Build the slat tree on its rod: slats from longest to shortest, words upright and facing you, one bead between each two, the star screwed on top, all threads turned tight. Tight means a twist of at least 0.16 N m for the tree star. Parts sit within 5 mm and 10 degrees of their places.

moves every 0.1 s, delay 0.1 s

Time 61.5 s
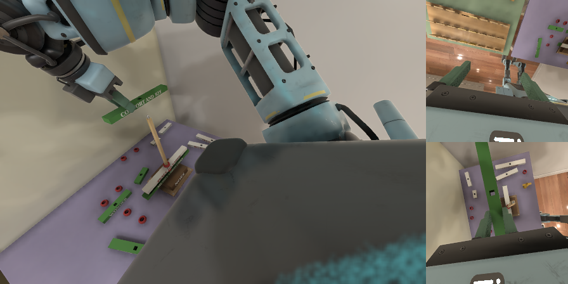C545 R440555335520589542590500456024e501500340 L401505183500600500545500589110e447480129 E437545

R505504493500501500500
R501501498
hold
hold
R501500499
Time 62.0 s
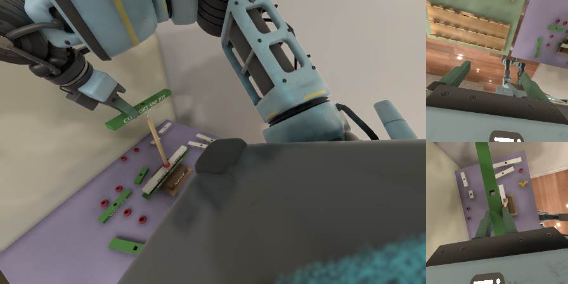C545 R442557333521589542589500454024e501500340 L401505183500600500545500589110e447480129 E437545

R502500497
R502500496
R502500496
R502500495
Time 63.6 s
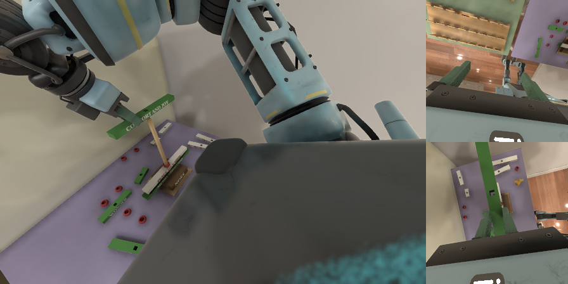C545 R446559327521589541589500454024e502499340 L401505183500600500545500589110e447480129 E437545

R500505500
R500505500
R500505500
R500505501
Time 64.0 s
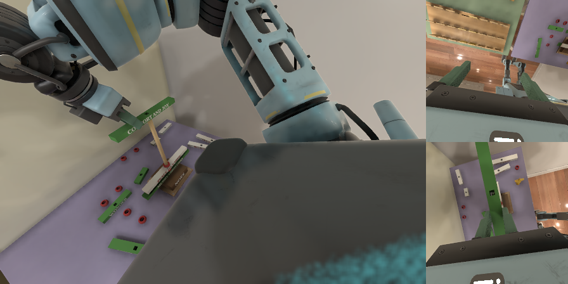C545 R446561326521589541589500455024e501500340 L401505183500600500545500589110e447480129 E437545

R500505501
R500505500
R500505500
R500504500
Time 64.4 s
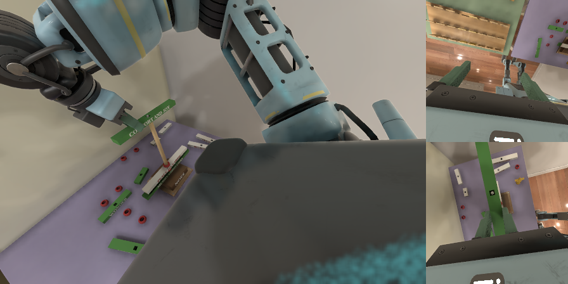C545 R446563327521589541589500454024e501501341 L401505183500600500545500589110e447480129 E437545

hold
R500501500
hold
hold
R500508500
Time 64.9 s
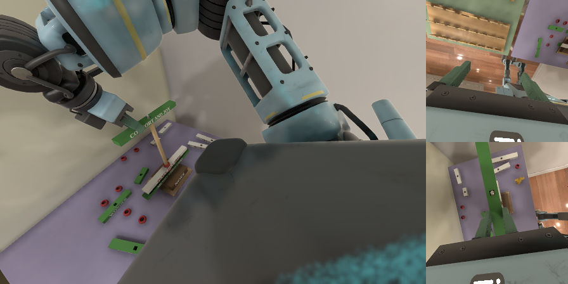C545 R446564327521589541589500454024e501501341 L401505183500600500545500589110e447480129 E437545

R500517500499500500500
R500527501
R499535501e492512503
R499543500e489515503
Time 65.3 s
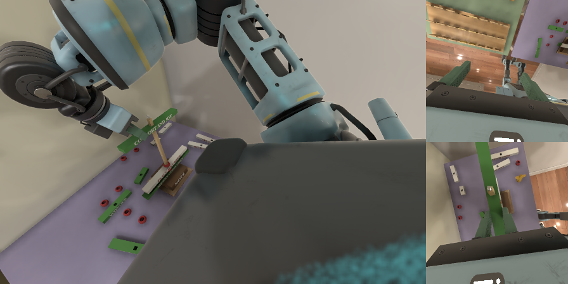C545 R446573327521589541589500454024e499504342 L401505183500600500545500589110e447480129 E437545

R500548500499500501500e489520505
R500548500e489522505
R500546500e488521503
R500540500
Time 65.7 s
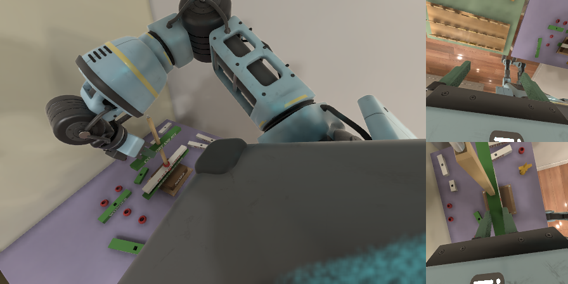C545 R446593327521589540589500454024e494512343 L401505183500600500545500589110e447480129 E437545

R500535500499500500500
R500530500
R500525500
R500520500500500501500e495516502
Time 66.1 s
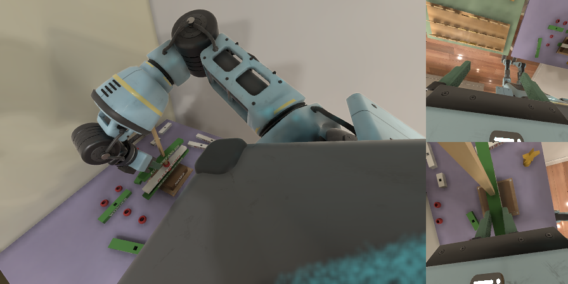C545 R446608327521590539589499454024e490520344 L401505183500600500545500589110e447480129 E437545

R500515500e500517506
R500510500e501513505
R500506500
R500503500
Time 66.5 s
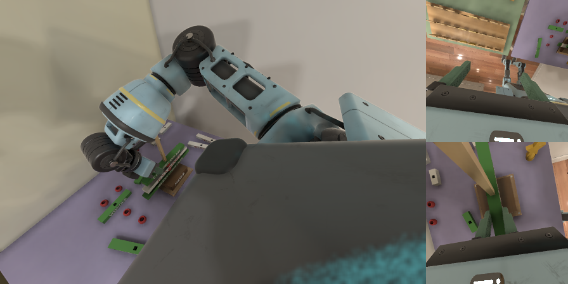C545 R446614326520590539589500454024e489526346 L401505183500600500545500589110e447480129 E437545

hold
R500501500499500500500
hold
R500501500499500500514
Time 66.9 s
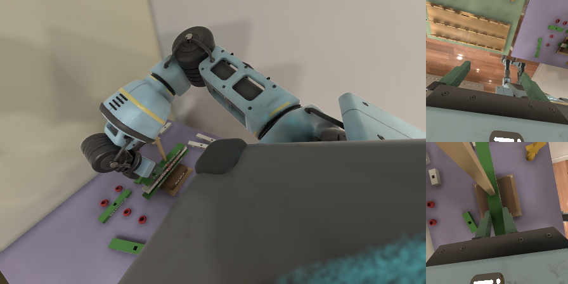C545 R446614327520590539589500454024e488527346 L401505183500600500545500589110e447480129 E437545

hold
hold
hold
R499498498
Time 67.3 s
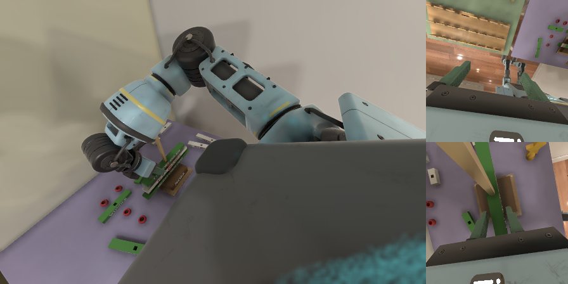C545 R446614327521590539589499454038e489527346 L401505183500600500545500589110e447480129 E437545

R495491491500499500500
R489483483501498500500
R481478477502495500500
R476477475503490499500
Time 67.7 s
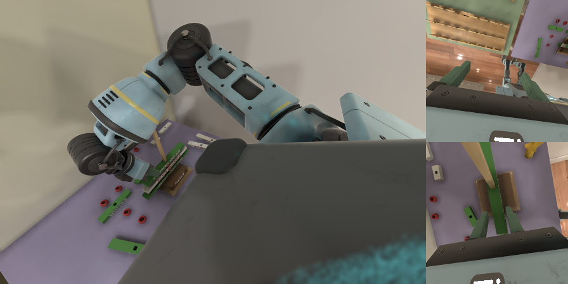C545 R443609322520590540590500456038e486525343 L401505183500600500545500589110e447480129 E437545

R472484481504483498500
R469494489506478498500
R467503495507474499500
R465508497508471499500e483501480
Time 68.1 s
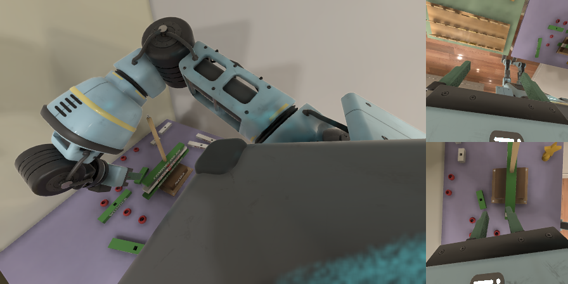C545 R430604314509586551598500483038e477522334 L401505183500600500545500589110e447480129 E437545

R461511497508470500500
R457512496507471502500
R456515494507471503500
R456517492507471503500
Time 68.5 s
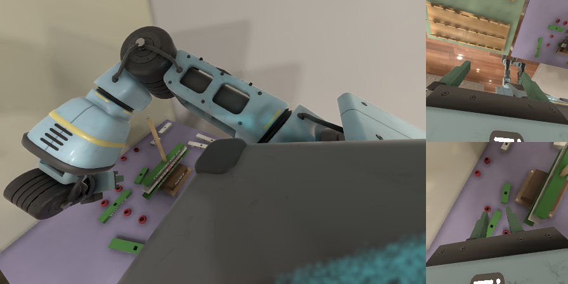C545 R412609313484579559596500527038e470525326 L401505183500600500545500589110e447480129 E437545

R461518491507473504500
R468520491507477505500e493522496
R476524492505482504500e496529502
R484528495503488503500e498533504
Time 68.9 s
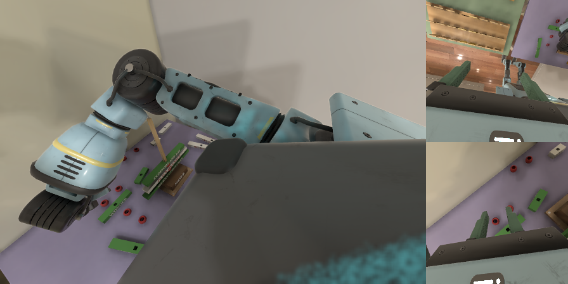C545 R396618309458571556580499560038e466532321 L401505183500600500545500589110e447480129 E437545

R492524498501494502500e499526503
R497516499
R499508500500499501500
R500503500
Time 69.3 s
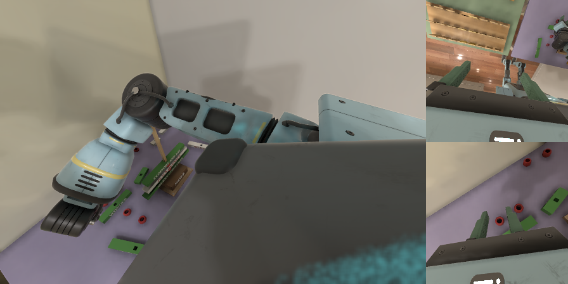C545 R393626308452570554574499567038e465543322 L401505183500600500545500589110e447480129 E437545

hold
hold
R500507499
R499515499
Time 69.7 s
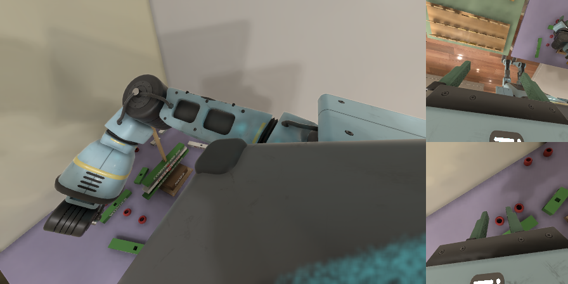C545 R393627308452569554574500567038e465543322 L401505183500600500545500589110e447480129 E437545

R499519499
R500518500
R501516500
R500512500
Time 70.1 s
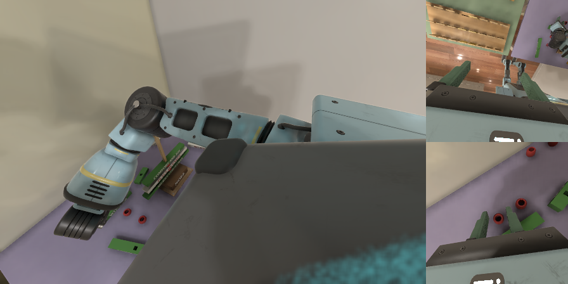C545 R393635307452569554574500567038e464549320 L401505183500600500545500589110e447480129 E437545

R500508499
R500505500
hold
R500501500500500500474
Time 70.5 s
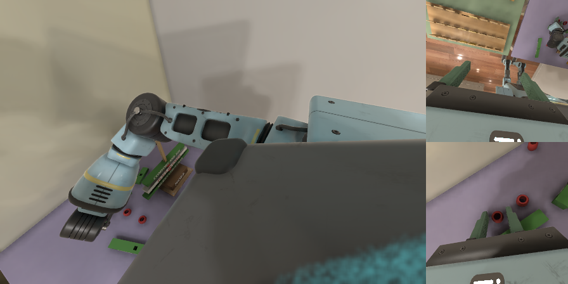C545 R393638307452569554574500567038e464552320 L401505183500600500545500589110e447480129 E437545

R500500500
hold
hold
R500498500
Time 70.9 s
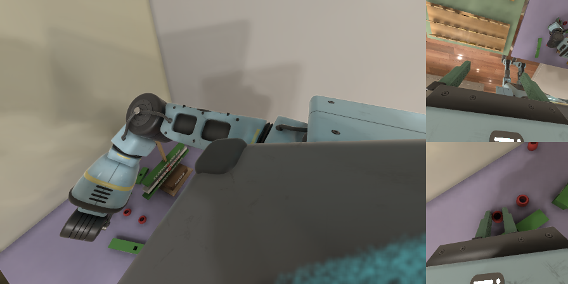C545 R393638307452569553574500567024e464552320 L401505183500600500545500589110e447480129 E437545

R501487500e500488501
R502472501e502477505
R504456502499501499500e506467511
R507446502e510461514
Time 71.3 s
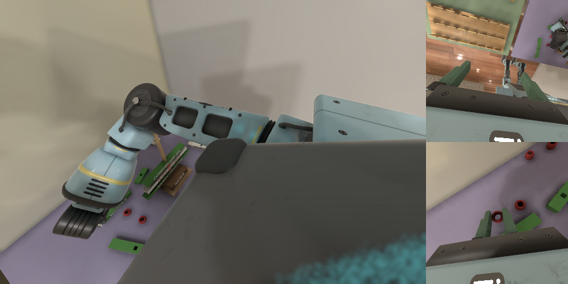C545 R394630308452569553574500567024e464547321 L401506183500600500545500589110e447480129 E437545

R513441504498502498500e515457516
R518441506497502498500e520458519
R522442508497500497500e526460521
R524444510498496497500e532461523
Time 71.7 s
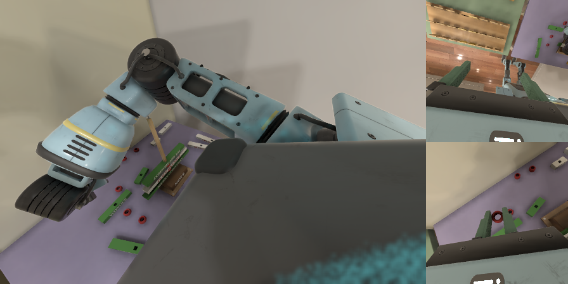C545 R400604310454572552575500566024e471529328 L401506183500600500545500589110e447480129 E437545

R524444511498491498500e540463526
R524444511498486498500e547468528
R525447513499481499500e556475531
R525448515500477500500e563488535
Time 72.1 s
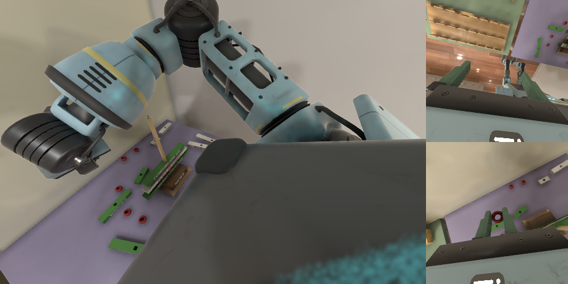C545 R410579314449575542564500577024e488513340 L401505183500600500545500589110e447480129 E437545

R525455516501474501500e564505536
R523463518501473502500e563513531
R520470518501474502500e556522526
R519477516501476502500e549525520
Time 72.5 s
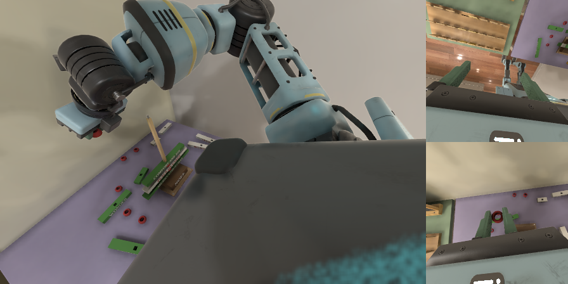C545 R421561322435574520530500595024e516512354 L401505183500600500545500589110e447480129 E437545

R518482516501478503500
R519486516500479503500
R522491516500481502500
R524496515500483502500
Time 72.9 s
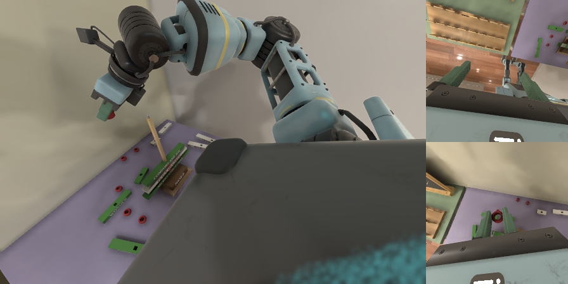C545 R430553329429571498498500600024e536523361 L401505183500600500545500589110e447480129 E437545

R526501514500487502500
R526506513500491501500
R521509509501495500500
R514508505
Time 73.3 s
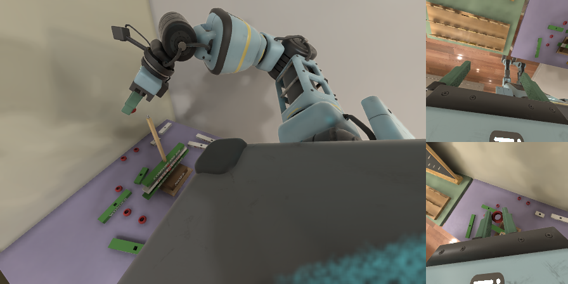C545 R441554335429569486481500598024e551532362 L401505183500600500545500589110e447480129 E437545

R507505502
hold
hold
hold
R501500501
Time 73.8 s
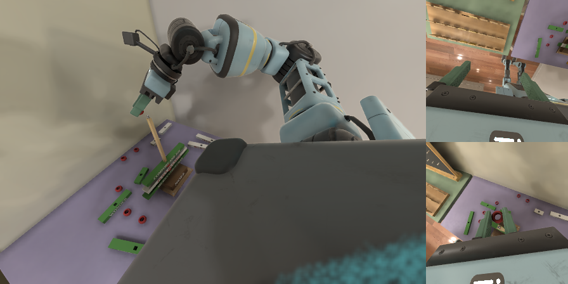C545 R443556335429569486480499598024e555535362 L401505183500600500545500589110e447480129 E437545

R503500501
R505499500
R505499500
R505500500
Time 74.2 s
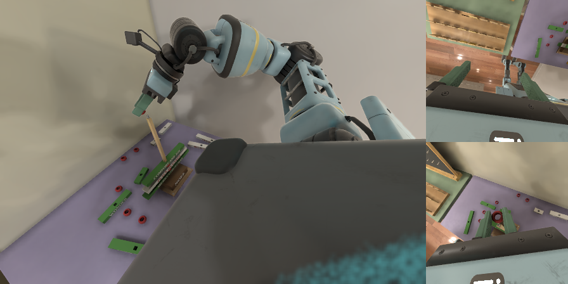C545 R445556336429569486480499598024e556535361 L401505183500600500545500589110e447480129 E437545

R505500500
R506500500
R506500500
R504502500
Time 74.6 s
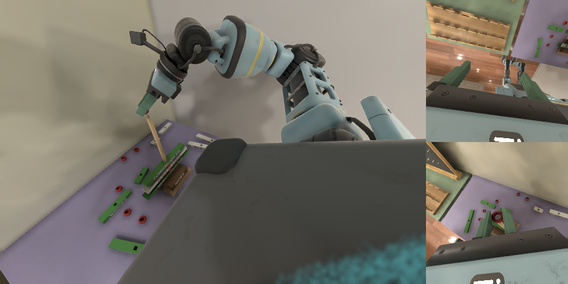C545 R447556336429569486480499598024e559537361 L401505183500600500545500589110e447480129 E437545

R502503500
R501505500
R501505501
R501505501
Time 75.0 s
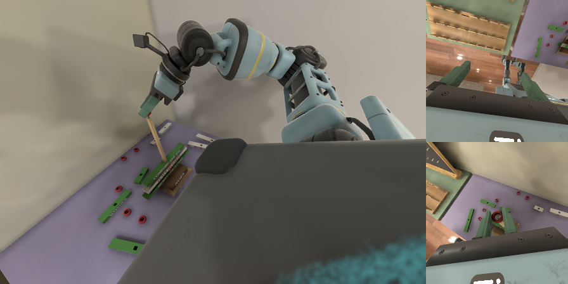C545 R448558336429569486480499598024e560538361 L401505183500600500545500589110e447480129 E437545

R500506500
R499506499
R500505500
R500505500
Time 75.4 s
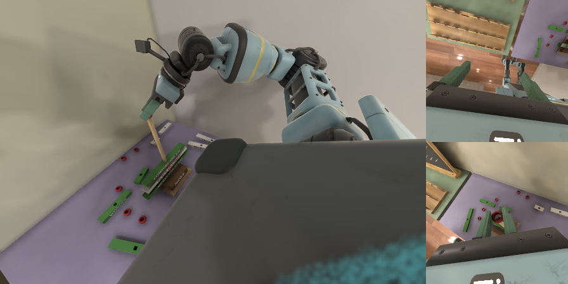C545 R448560336429569486480499598024e560538361 L401505183500600500545500589110e447480129 E437545

R500506500
R500506500
R500508501
R499505501499500500500
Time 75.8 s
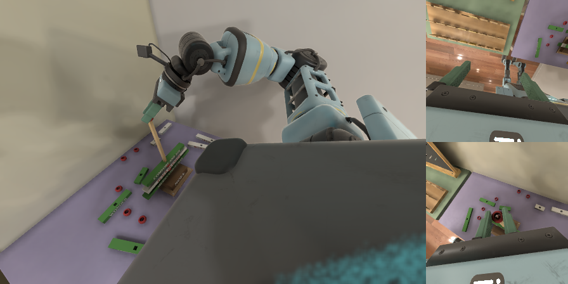C545 R448562336429569486480499598024e561539361 L401505183500600500545500589110e447480129 E437545

hold
R500500500500500500500
hold
hold
R500507500
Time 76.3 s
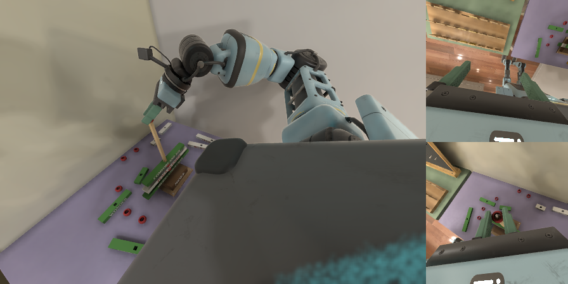C545 R448563336429569486480500598024e561539361 L401505183500600500545500589110e447480129 E437545

R500516500
R500526500
R500533500
R500541500
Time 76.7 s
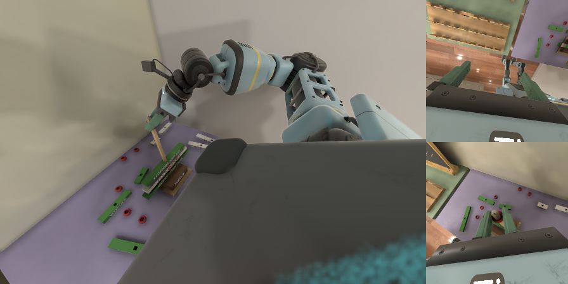C545 R448572336429569486480500598024e562541361 L401505183500600500545500589110e447480129 E437545

R500545500
R500545500
R500542500
R500537500
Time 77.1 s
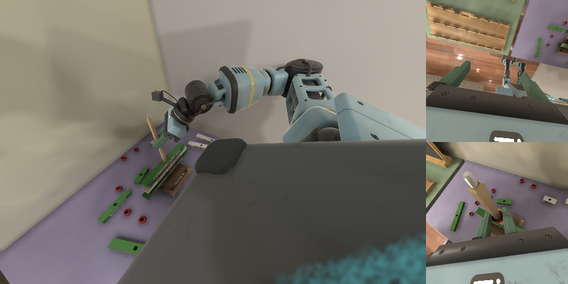C545 R448591335429569485480500598024e562545361 L401505183500600500545500589110e447480129 E437545

R500533500
R500528500
R500524500
R500519500
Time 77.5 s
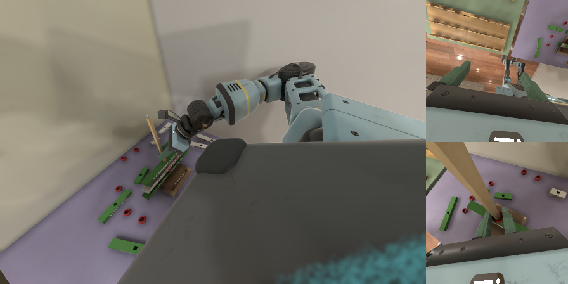C545 R449605335429569485480500598024e560547361 L401505183500600500545500589110e447480129 E437545

R500514500
R500509500
R500506500
hold
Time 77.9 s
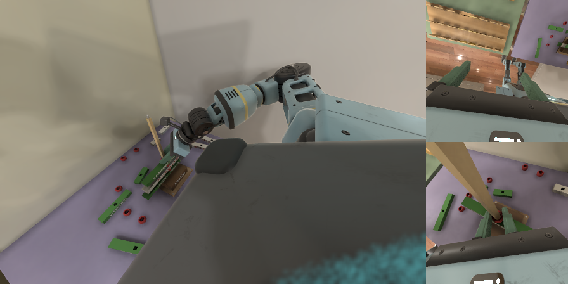C545 R449610335429569485480500598024e558548362 L401505183500600500545500589110e447480129 E437545

hold
hold
R500500500500500500514
hold
hold
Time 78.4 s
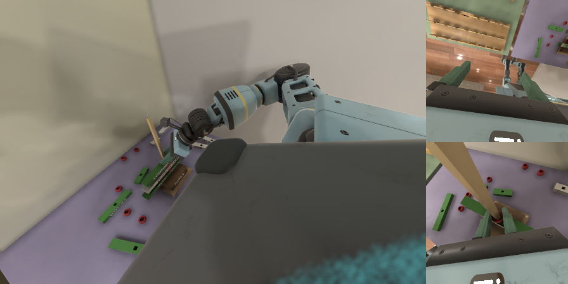C545 R449611335429569485480500598028e558548362 L401505183500600500545500589110e447480129 E437545

hold
R506496502
R517490504
R530486510500503499500
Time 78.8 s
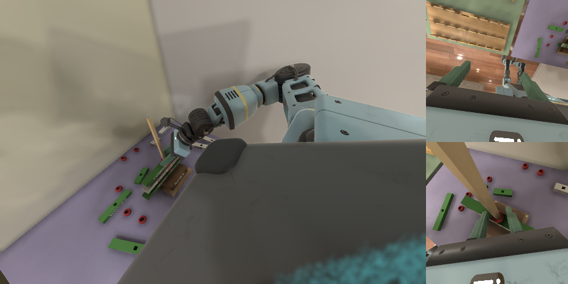C545 R450610336430569485480500598038e560548361 L401505183500600500545500589110e447480129 E437545

R543485518500506499500
R548490527500511498500e556510470
R547502535500516497500e549512469
R544511540500520496500e539510471
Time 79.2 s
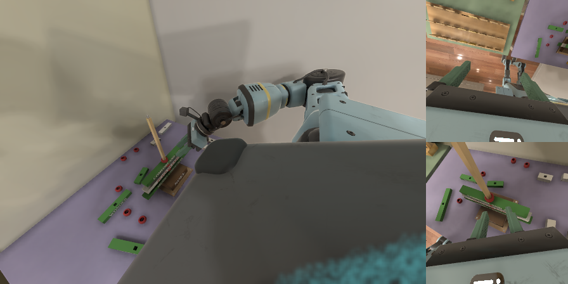C545 R466604343430571492489500599038e580550352 L401505183500600500545500589110e447480129 E437545

R544515544500523495500e534508472
R546516545500524495500e527506474
R547516545499523495500e524503476
R545516543499519496500e519503479
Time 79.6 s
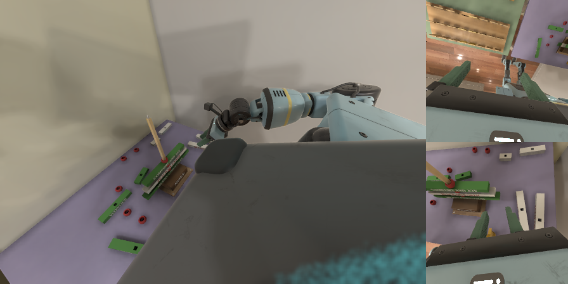C545 R486610362435575515522500598038e596554340 L401506183500600500545500589110e447480129 E437545

R542516539499515497500e515503482
R534519532499511498500e509500489
R524523522500507499500e503500495
R514523513500504499500e499502500
